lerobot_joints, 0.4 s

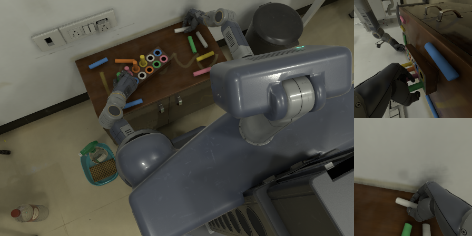R joints 15 34 -9 54 35 -49 1, 654 -196 413, 8 49 -86, 98 -17 0, 5, tips 15 32 124, 15 61 126, 7 44 70, -10 40 62, -21 40 56. L joints 28 -5 -16 98 54 -53 -136, 511 167 460, 85 11 -51, -12 99 2, 15, tips 15 -26 124, 16 -69 126, 7 -43 71, -10 -41 63, -22 -39 57. Torso joints 222. Base. Camera -32 219 1479, 28 -17 -95, -43 -90 4
{"right_j1.pos": 15.3, "right_j2.pos": 33.6, "right_j3.pos": -9.3, "right_j4.pos": 53.8, "right_j5.pos": 35.0, "right_j6.pos": -49.4, "right_j7.pos": 0.6, "right_grip.pos": 5, "right_thumb_x.pos": 15.1, "right_thumb_y.pos": 32.3, "right_thumb_z.pos": 124.4, "right_index_x.pos": 15.5, "right_index_y.pos": 60.6, "right_index_z.pos": 125.6, "right_middle_x.pos": 6.5, "right_middle_y.pos": 43.6, "right_middle_z.pos": 70.0, "right_ring_x.pos": -9.7, "right_ring_y.pos": 40.1, "right_ring_z.pos": 62.0, "right_little_x.pos": -20.9, "right_little_y.pos": 39.5, "right_little_z.pos": 55.9, "left_j1.pos": 28.4, "left_j2.pos": -5.4, "left_j3.pos": -16.2, "left_j4.pos": 98.3, "left_j5.pos": 53.9, "left_j6.pos": -52.7, "left_j7.pos": -136.2, "left_grip.pos": 16, "left_thumb_x.pos": 15.3, "left_thumb_y.pos": -25.6, "left_thumb_z.pos": 124.2, "left_index_x.pos": 15.6, "left_index_y.pos": -68.7, "left_index_z.pos": 125.6, "left_middle_x.pos": 6.5, "left_middle_y.pos": -42.9, "left_middle_z.pos": 71.3, "left_ring_x.pos": -10.1, "left_ring_y.pos": -40.6, "left_ring_z.pos": 63.1, "left_little_x.pos": -21.7, "left_little_y.pos": -39.4, "left_little_z.pos": 56.8, "t1.pos": 221.8, "forward.pos": 0.0, "left.pos": 0.0, "turn_left.pos": 0.0}

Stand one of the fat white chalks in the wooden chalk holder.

{"right_j1.pos": 15.3, "right_j2.pos": 33.6, "right_j3.pos": -9.3, "right_j4.pos": 53.8, "right_j5.pos": 35.0, "right_j6.pos": -49.4, "right_j7.pos": 0.6, "right_grip.pos": 0, "right_thumb_x.pos": 16.0, "right_thumb_y.pos": 40.2, "right_thumb_z.pos": 122.3, "right_index_x.pos": 16.6, "right_index_y.pos": 53.4, "right_index_z.pos": 123.3, "right_middle_x.pos": 6.6, "right_middle_y.pos": 43.7, "right_middle_z.pos": 65.6, "right_ring_x.pos": -9.7, "right_ring_y.pos": 41.0, "right_ring_z.pos": 57.6, "right_little_x.pos": -21.0, "right_little_y.pos": 40.0, "right_little_z.pos": 53.5, "left_j1.pos": 27.8, "left_j2.pos": -4.5, "left_j3.pos": -16.7, "left_j4.pos": 104.7, "left_j5.pos": 48.2, "left_j6.pos": -56.9, "left_j7.pos": -125.0, "left_grip.pos": 16, "left_thumb_x.pos": 15.4, "left_thumb_y.pos": -26.2, "left_thumb_z.pos": 124.3, "left_index_x.pos": 15.6, "left_index_y.pos": -67.7, "left_index_z.pos": 125.7, "left_middle_x.pos": 6.6, "left_middle_y.pos": -43.5, "left_middle_z.pos": 74.5, "left_ring_x.pos": -10.1, "left_ring_y.pos": -40.6, "left_ring_z.pos": 66.1, "left_little_x.pos": -21.5, "left_little_y.pos": -39.3, "left_little_z.pos": 59.2, "t1.pos": 221.8, "forward.pos": 0.0, "left.pos": 0.0, "turn_left.pos": 0.0}
